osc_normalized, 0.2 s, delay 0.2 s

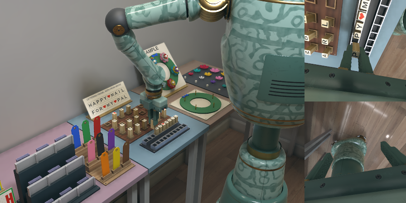R 379 -161 86, 0 0 -100, 0 -100 0, 110. L 111 436 91, 0 0 -100, -58 -81 0, 15. Base. Camera -1210 314 924, 87 8 -49, 10 -99 1

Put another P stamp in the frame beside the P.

[0.000, 0.000, 0.000, 0.000, 0.000, 0.000, -1.00, -0.005, 0.001, -0.101, 0.000, 0.000, 0.000, 1.00, 0.000, 0.000, 0.000]
